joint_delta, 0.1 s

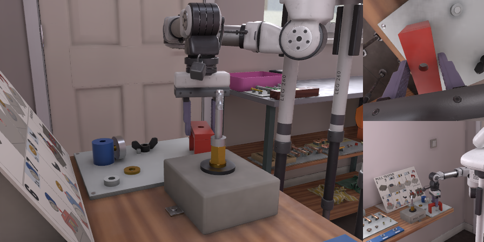R joints 59 92 -84 133 -84 93 8, 583 49 64, 0 0 -100, 92 -39 -1, 45. Torso joints 559. Camera 934 616 256, -46 -85 -25, -88 47 0

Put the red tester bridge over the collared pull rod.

R500500500500500500500485
